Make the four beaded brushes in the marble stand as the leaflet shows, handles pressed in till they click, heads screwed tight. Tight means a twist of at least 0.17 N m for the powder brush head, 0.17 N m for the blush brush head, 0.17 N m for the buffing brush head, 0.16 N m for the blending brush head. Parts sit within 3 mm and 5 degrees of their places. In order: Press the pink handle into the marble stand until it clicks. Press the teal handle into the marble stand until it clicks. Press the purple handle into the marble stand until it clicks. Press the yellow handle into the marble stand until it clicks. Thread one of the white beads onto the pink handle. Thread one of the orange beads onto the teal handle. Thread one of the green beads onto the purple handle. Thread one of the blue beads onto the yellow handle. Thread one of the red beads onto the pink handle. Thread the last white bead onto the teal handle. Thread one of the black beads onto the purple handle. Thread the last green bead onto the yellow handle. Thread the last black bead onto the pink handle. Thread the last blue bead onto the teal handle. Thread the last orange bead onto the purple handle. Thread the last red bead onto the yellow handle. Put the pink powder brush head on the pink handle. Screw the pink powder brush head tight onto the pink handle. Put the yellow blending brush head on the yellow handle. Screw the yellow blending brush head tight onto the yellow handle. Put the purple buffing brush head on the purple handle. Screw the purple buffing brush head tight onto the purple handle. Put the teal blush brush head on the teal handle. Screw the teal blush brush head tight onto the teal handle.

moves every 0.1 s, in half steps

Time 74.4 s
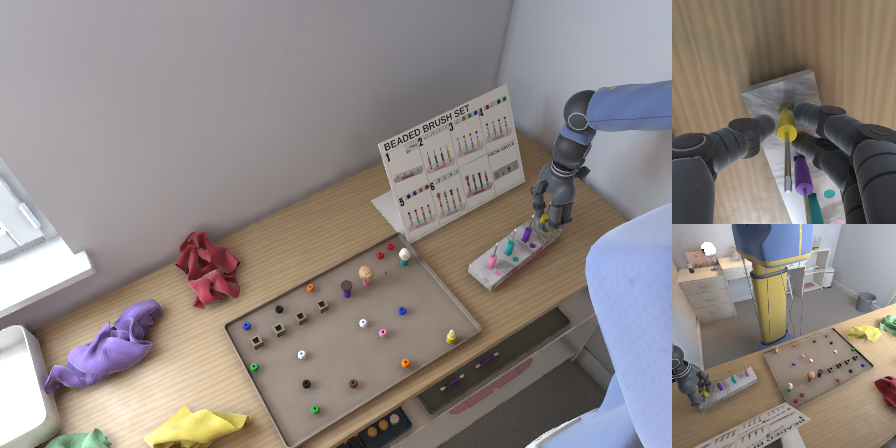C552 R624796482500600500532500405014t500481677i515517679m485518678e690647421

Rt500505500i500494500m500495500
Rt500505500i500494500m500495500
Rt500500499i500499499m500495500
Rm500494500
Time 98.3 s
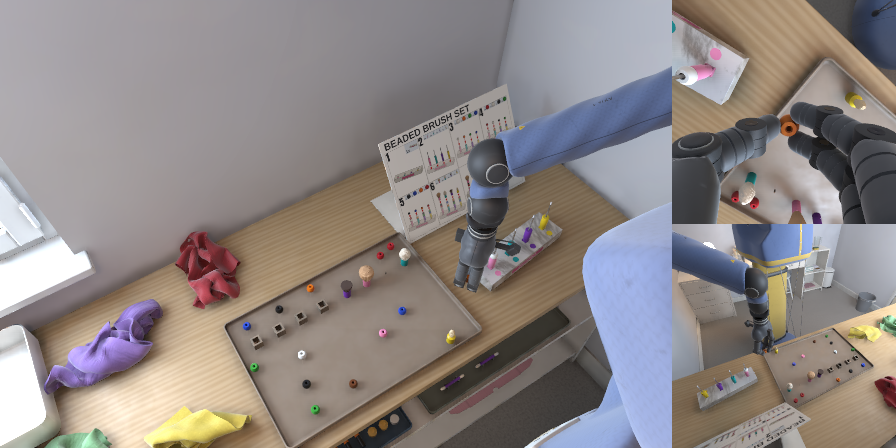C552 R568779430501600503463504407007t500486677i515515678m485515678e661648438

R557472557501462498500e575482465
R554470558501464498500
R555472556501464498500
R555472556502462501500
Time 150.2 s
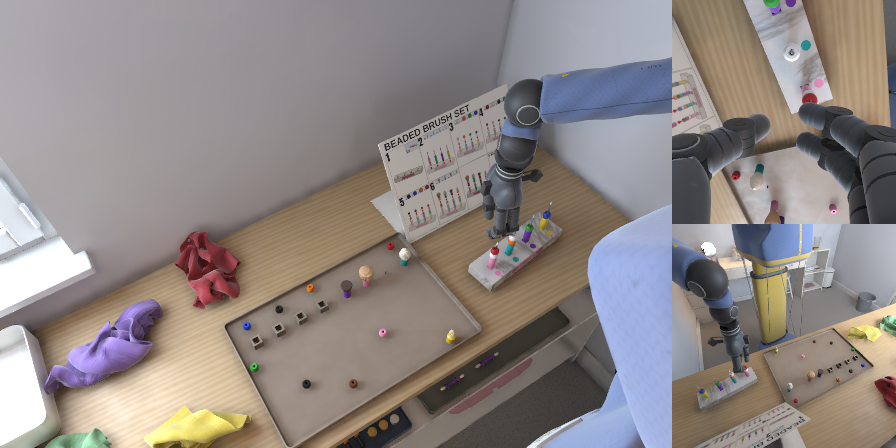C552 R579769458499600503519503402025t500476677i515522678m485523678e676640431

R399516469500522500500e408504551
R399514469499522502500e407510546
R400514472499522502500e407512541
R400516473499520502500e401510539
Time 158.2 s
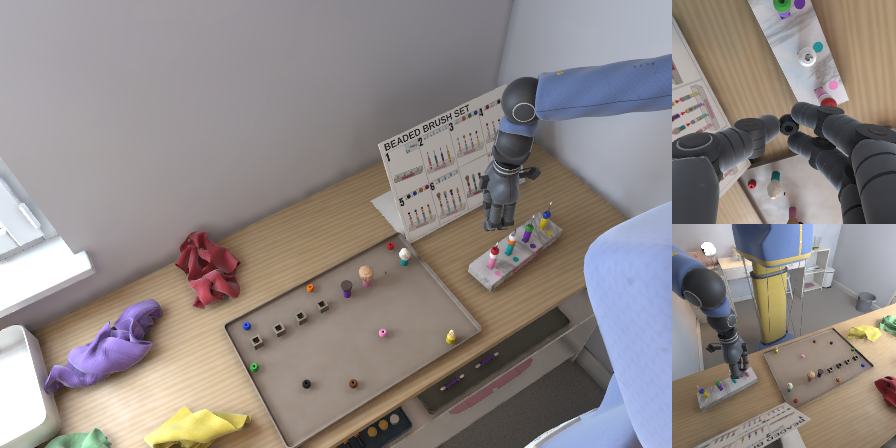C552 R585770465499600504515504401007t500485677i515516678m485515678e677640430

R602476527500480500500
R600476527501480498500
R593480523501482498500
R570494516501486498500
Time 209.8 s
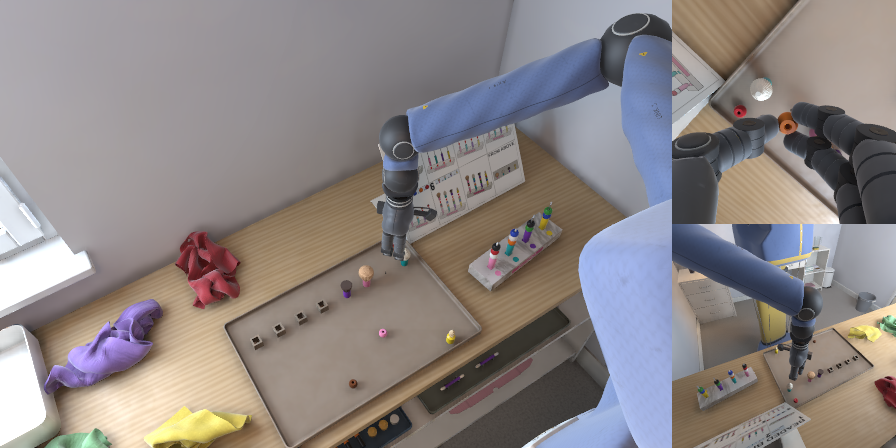C552 R527782454500600504474504403007t500484677i515516678m485511678e623646450

R602478519501480498500
R600476519500480500500i500496499
R601476520500480500500e598482472
R601476520499480497500
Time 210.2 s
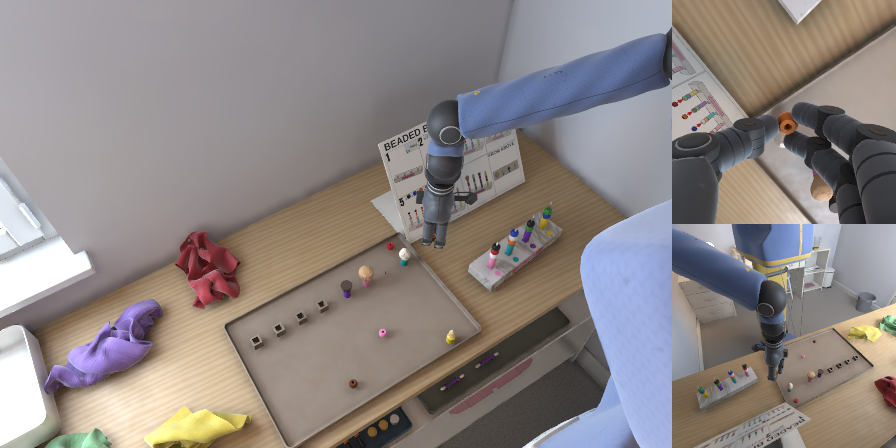C552 R550778459499600504490504401007t500484677i515516678m485511678e646643445

R600476518501480498500
R600478518501480498500
R602476519500480500500
R600476519500480500500e589494454
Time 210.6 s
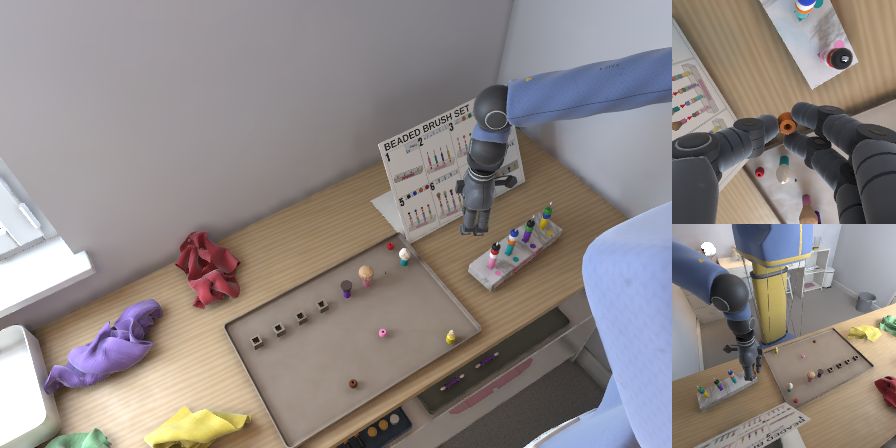C552 R572773463499600504505504400007t500484677i515516678m485511678e668641435

R602478519501480498500e583494453
R600476519501478498500
R600476519501480498500
R598476519501482498500
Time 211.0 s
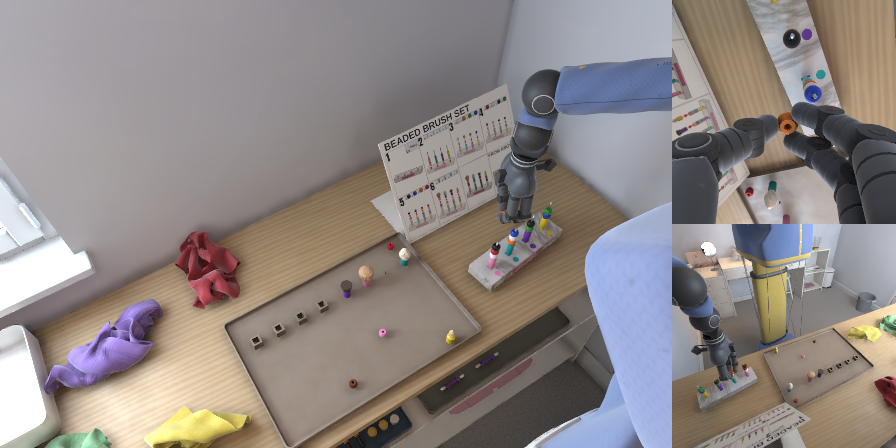C552 R594769468499600504521504402007t500484677i515516678m485511678e686641423

R590480517501482498500
R565496512500486500500
R541510507500492500500
R519508502501496498500
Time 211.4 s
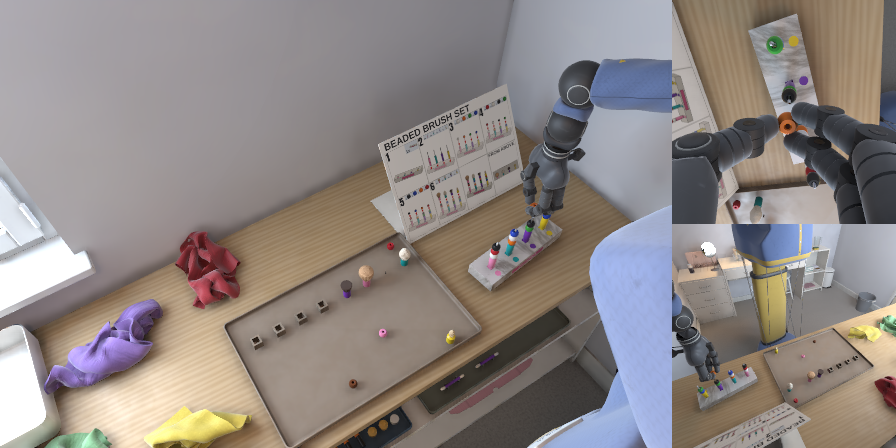C552 R610768471498600503531504405007t500484677i515516678m485511678e697642415

R504500497
hold
hold
hold
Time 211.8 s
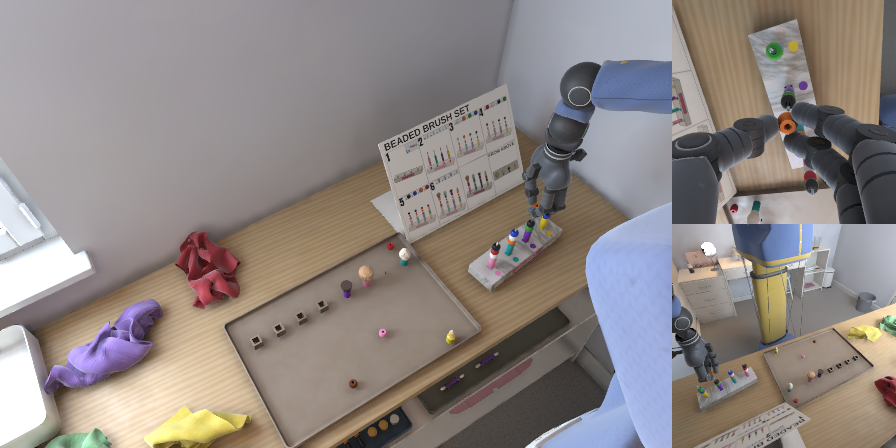C552 R610769471498600504532504405007t500484677i515516678m485511678e697642415

hold
R499516497
R499532497
R500530496
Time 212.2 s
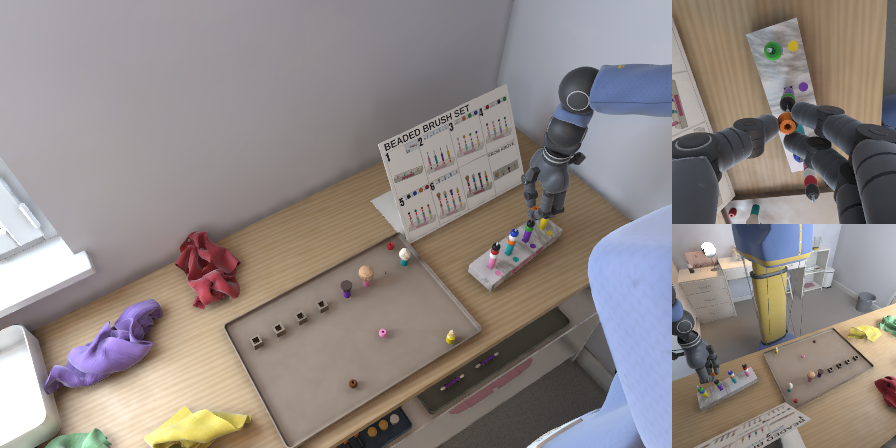C552 R610772471499600504532504405007t500484677i515516678m485511678e696643416

R500520496
R502518496
R502524496
R499526497
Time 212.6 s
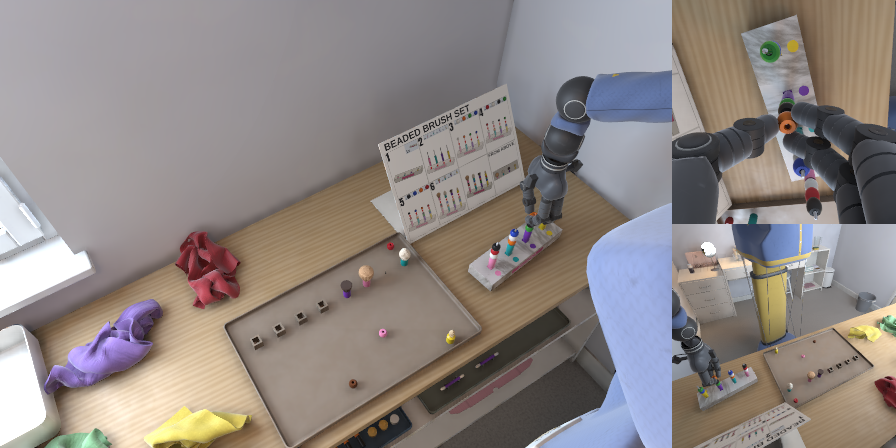C552 R610778471499600504532504405006t500484677i515516678m485510678e694643417

R497522496
R497510496
hold
R500500496
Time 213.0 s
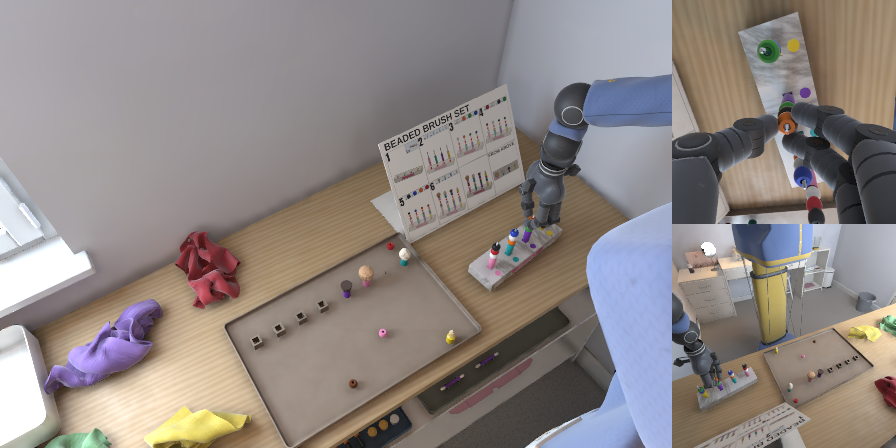C552 R610781471499600504532504405006t500484677i515516678m485509678e693644418

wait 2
Rt500503499i500498499m500499500
Rt500501500i500499500m500499500
Rt500499500i500501500m500501500
Rt500498500i500502500m500503500
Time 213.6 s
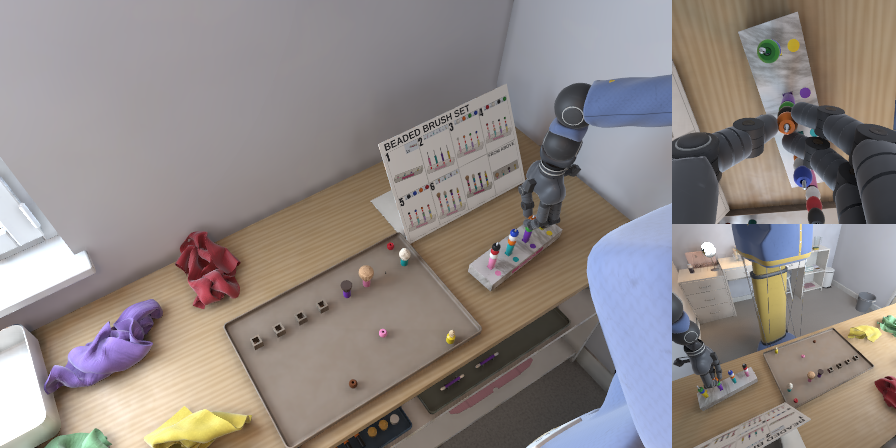C552 R610781471499600504532504405007t500483677i515516678m485509678e693644418

Rt500497500i500504500m500504500
Rt500496499i500505500m500505500
Rt500494499i500507500m500511500
Rt500496499i500504500
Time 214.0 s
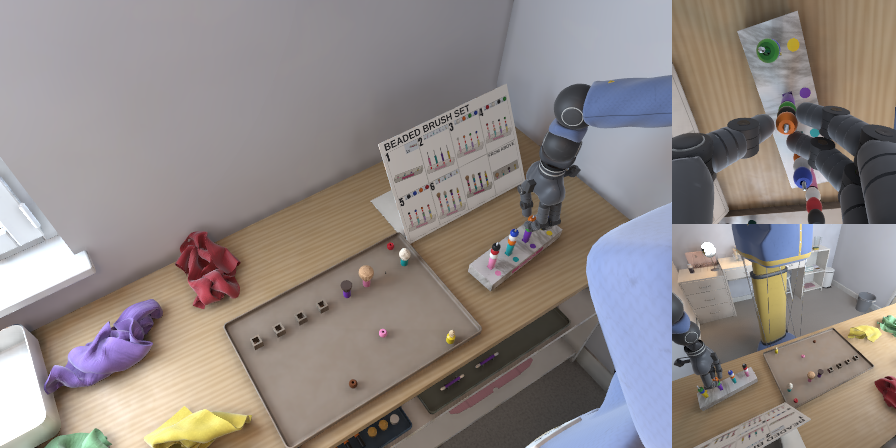C552 R610782471499600504532504405017t500479676i515521678m485515677e693644418

Rt500498500i500501500
Ri500499500
R499492497t500501500i500498500m500500501
R499466497t500502500i500499500m500498500
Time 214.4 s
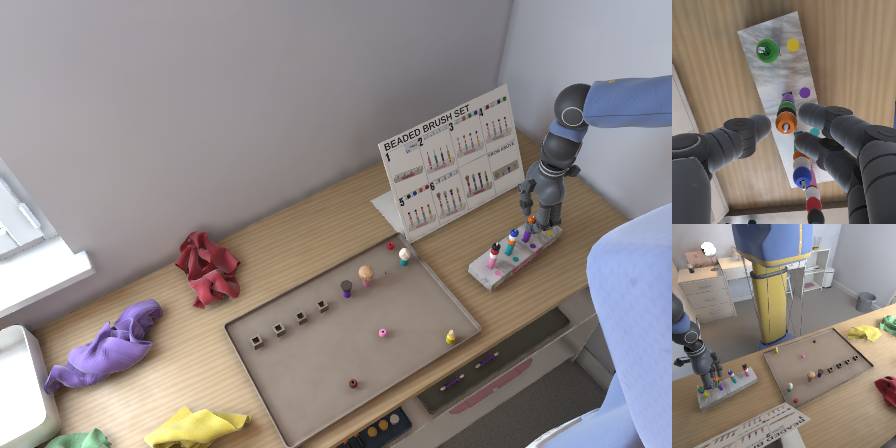C552 R610781471498600504532504405023t500477676i515522678m485522678e693644418

R495442497500498500500t500501500m500499500
R470450497501488498500t500502500i500499500m500498500
R444474497501476498500t500500501m500501500e460488536
R420498499502468496500t500499500e439486553
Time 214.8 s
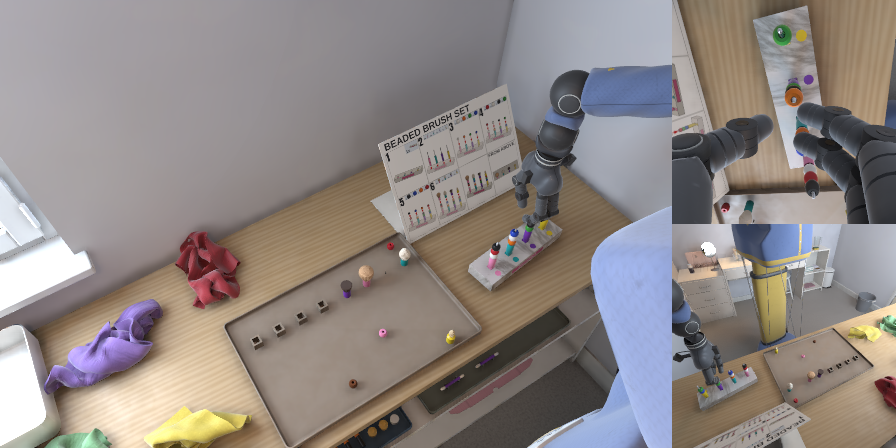C552 R606773471498600504538504408020t500478676i515521678m485520678e691642420

R411512501502464496500t500499500m500501500
R410520498502464496500
R411520497504464497500
R411520495504462497500
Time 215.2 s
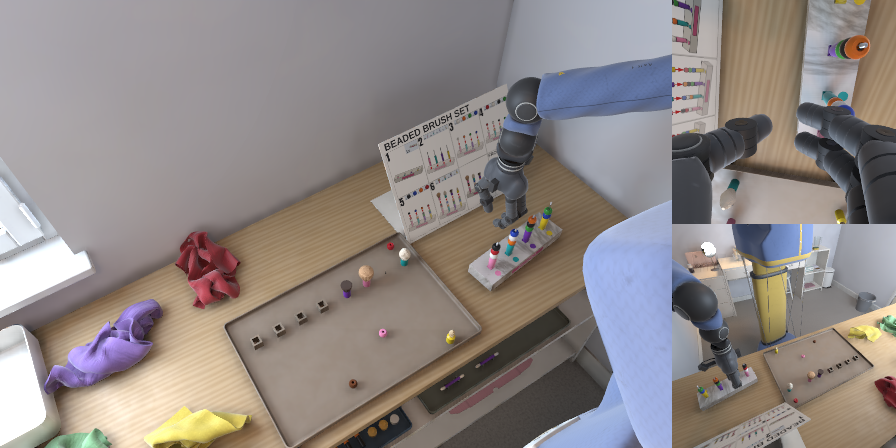C552 R585777472500600505564504423021t500478676i515521678m485521678e674641432

R411518495503462499500e416500546
R411518497503464499500
R410518498503464499500
R410520498503462499500
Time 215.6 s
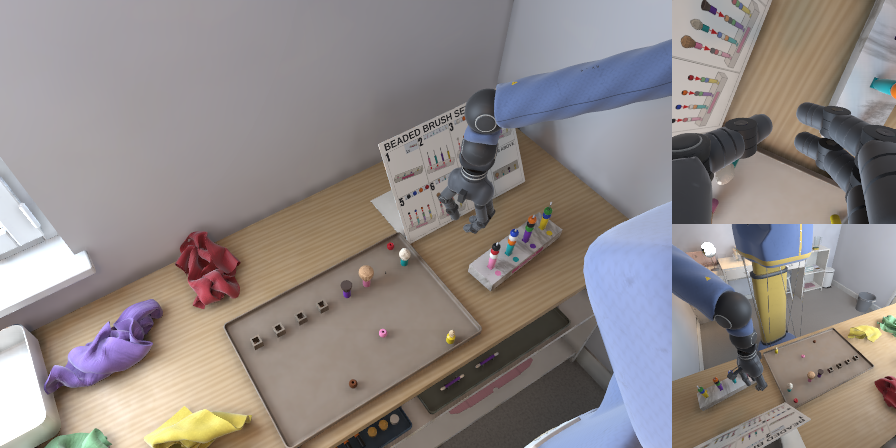C552 R565782472500600507583504444021t500478676i515521678m485521678e655641441

R411520497504462497500
R411520497504462497500e410506530
R411520497503462499500
R410518498503464499500
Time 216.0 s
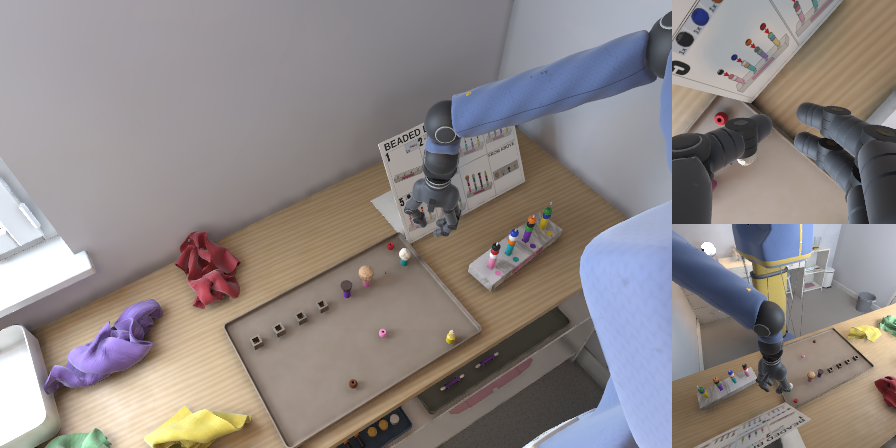C552 R545787472500600508596502471021t500478676i515521678m485521678e635643448

R412518497504464497500
R412520497504464497500
R414520498503464499500e412510511
R435524497503472499500
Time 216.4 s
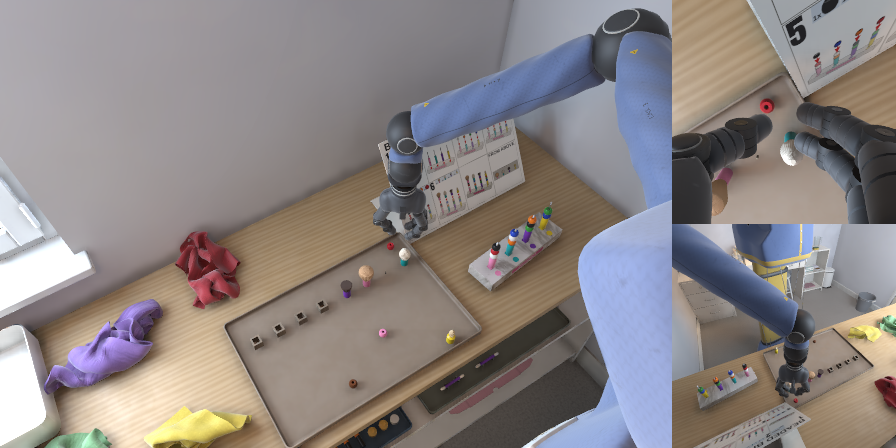C552 R526792472500600510600500498021t500478676i515521678m485521678e615645451

R462526497503484499500
R481516498502492501500
R495502497
hold
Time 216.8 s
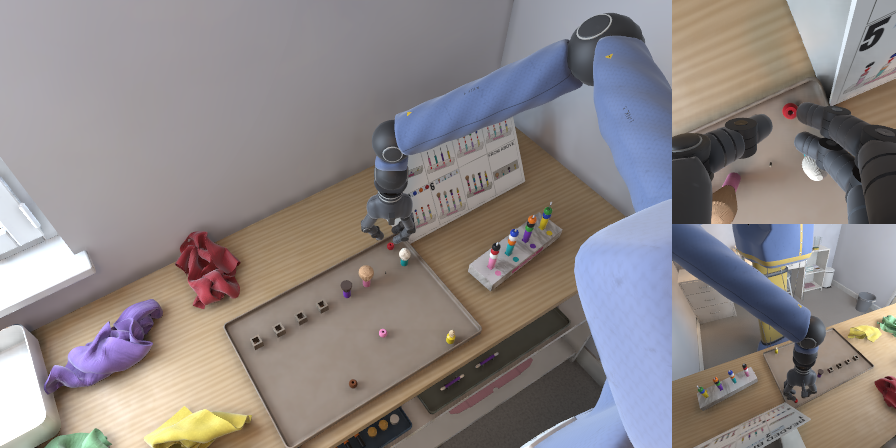C552 R520797472500599510600500506021t500478676i515521678m485521678e608647451

hold
hold
hold
R503518499
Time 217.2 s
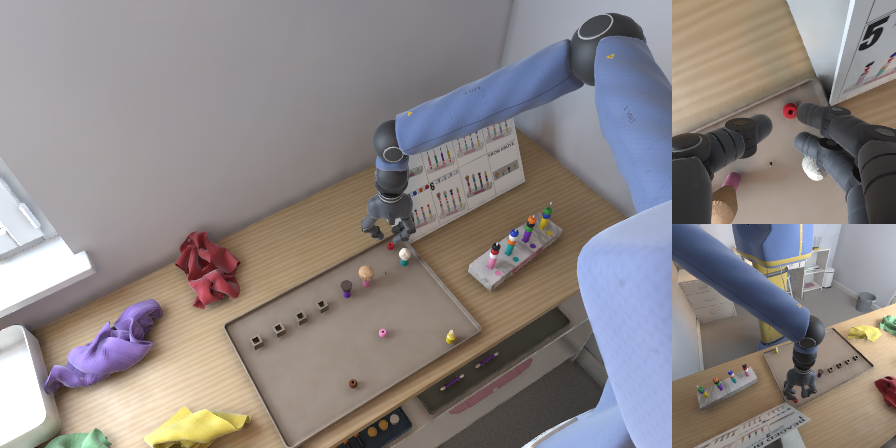C552 R520797472499599511600500506021t500478676i515521678m485521678e608647452

R506536501
R506536501
R504526497
R502518496
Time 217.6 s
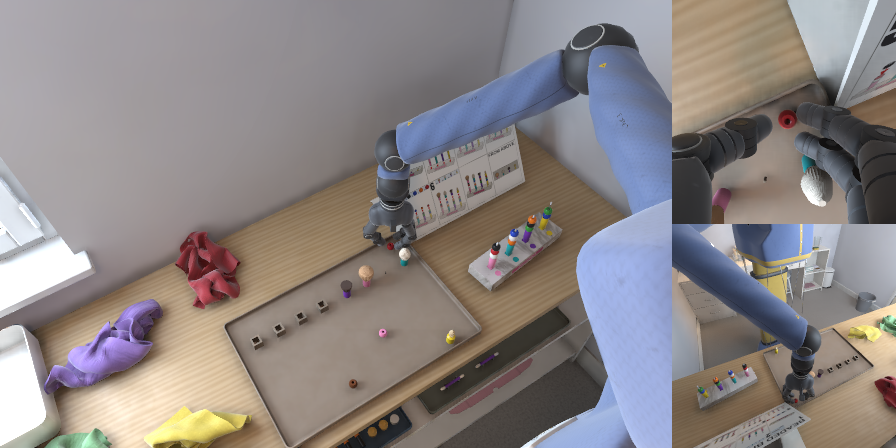C552 R521805473499599510600500506021t500478676i515521678m485521678e607651451

R501516498
R499518497
R500516496
R499508497
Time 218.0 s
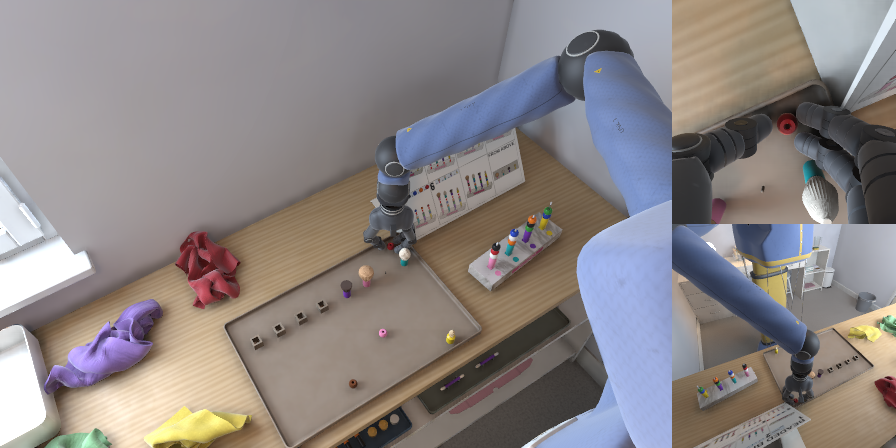C552 R521809473499599510600500506021t500478676i515520678m485521678e606654451

hold
Rt500504500i500497500m500497500
Rt500505500m500496500
Rt500505500i500496500
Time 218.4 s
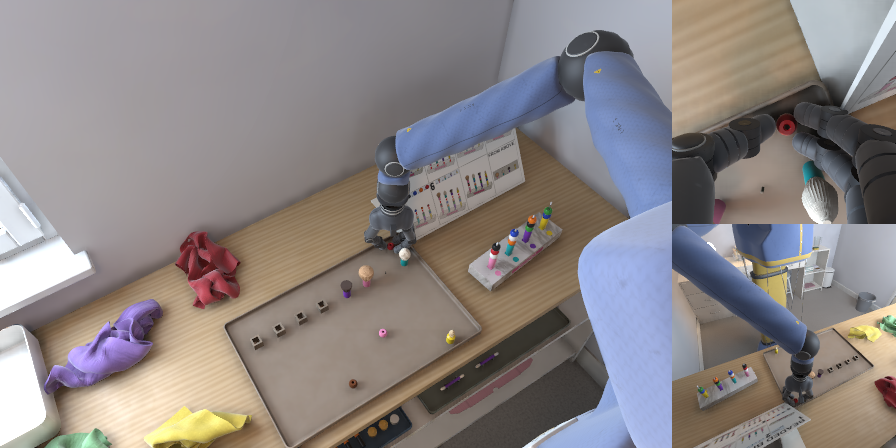C552 R522809473500599510600500506014t500481676i515518678m485519677e606654451

Rt500505500i500496501m500497501
Rt500505500i500496501m500497501
Rt500505500i500495500m500497501
Rt500499500i500499499m500495500
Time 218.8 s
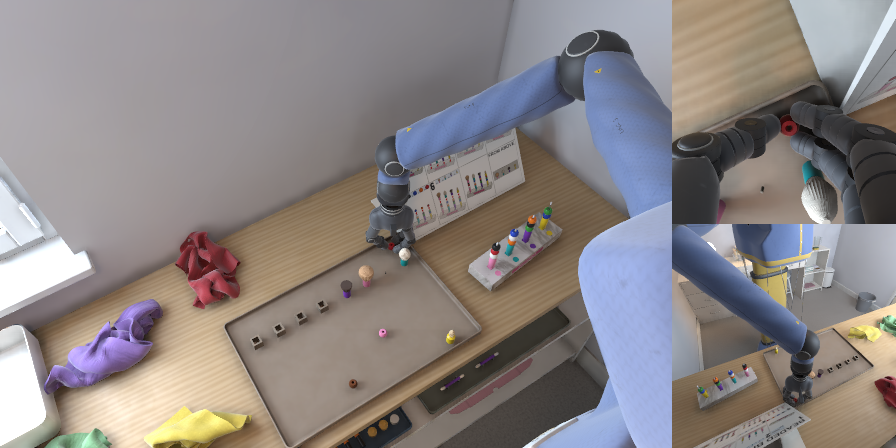C552 R522809473500599510600500506008t500485677i515515679m485517678e606654451

Rt500502499i500498499m500499500
Rt500505498i500496499m500498499
Rt500506498i500496499
R499496497m500498499
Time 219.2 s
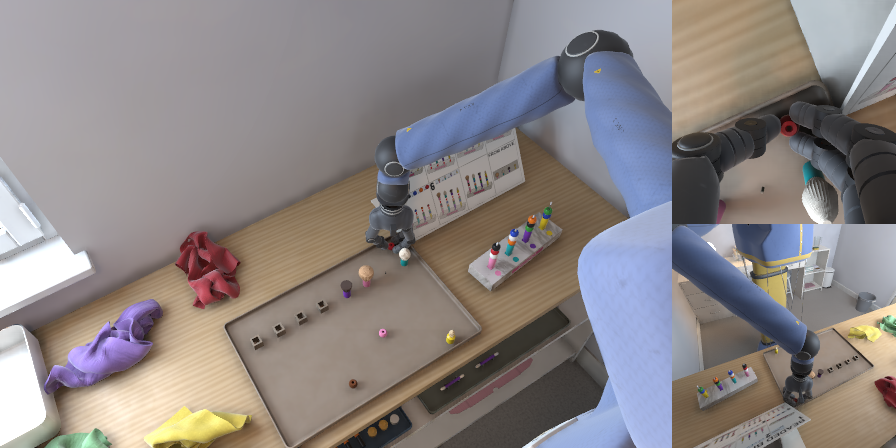C552 R521809473500599510600500506007t500486677i515514678m485516678e606654451

R497472496
R495446493e508472502
R493436492e508468502
R495446493e504474502
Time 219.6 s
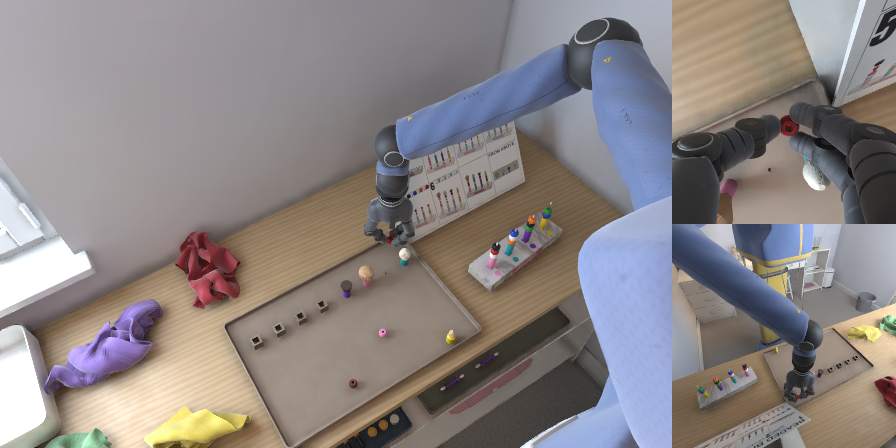C552 R520799472499599511600500506007t500486677i515514678m485516678e608649451

R498470495
R499488497
hold
hold
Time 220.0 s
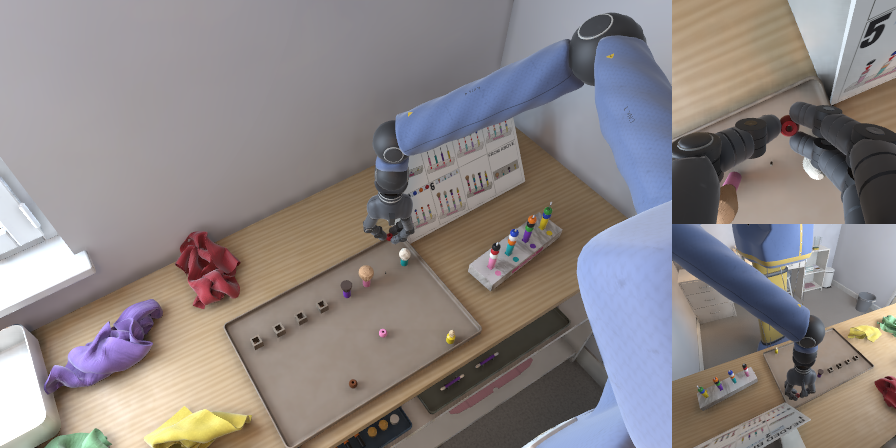C552 R520797472499599511600500506007t500486677i515514678m485516678e608646452

R530488501500510500500
R563478504500522500500
R589470505499532502500
R599466506499536502500
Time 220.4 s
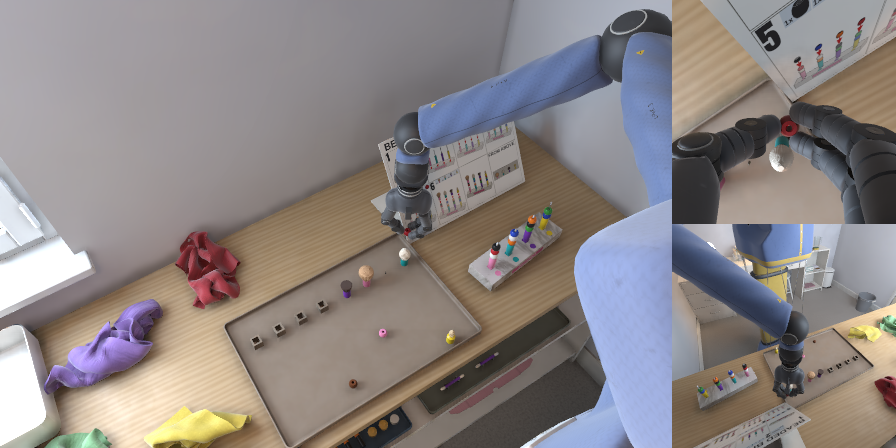C552 R535792473500599511599501487007t500486677i515514678m485516678e621645450

R603466508498538499500e587488485
R602466510498538499500
R600466509498538499500
R606468507498538499500
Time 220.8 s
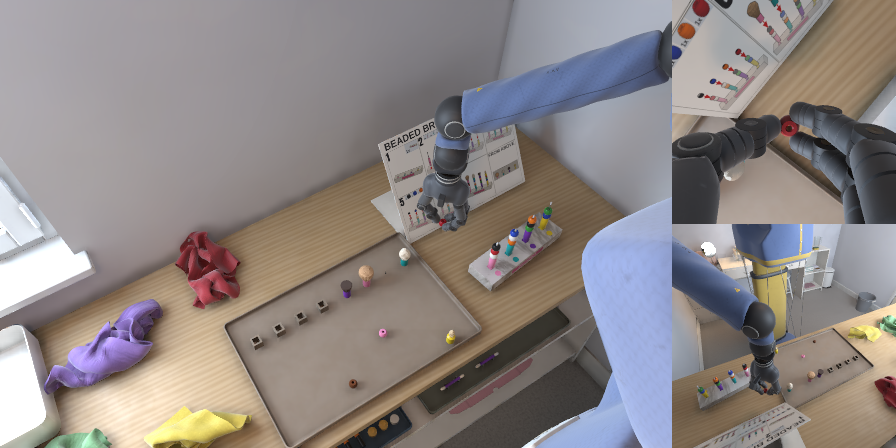C552 R557785475503600509591501460007t500486677i515514678m485516678e642642446

R605466509500538500500e586490470
R605466509498538499500
R600464509498538499500
R601466507498538499500
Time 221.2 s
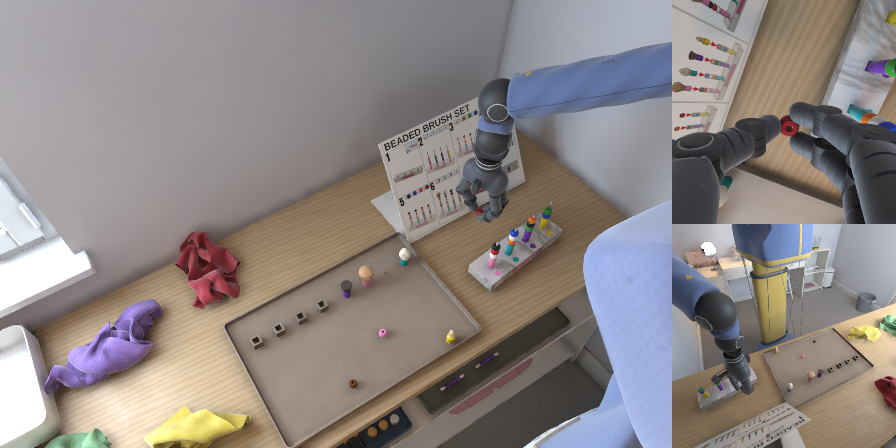C552 R581778478504600507576501435007t500486677i515514678m485516678e663640438

R602466510498538499500
R605466509499538497500
R605466509499538497500
R602464510500538500500
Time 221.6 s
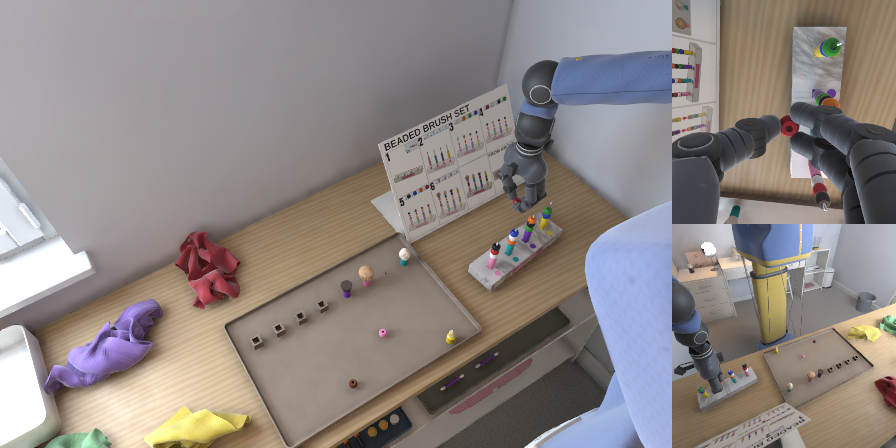C552 R603771480506600505554501416007t500486677i515514678m485516678e681640427

R600466509500536500500
R595470506498534499500
R572486504498526499500
R546504502499518497500
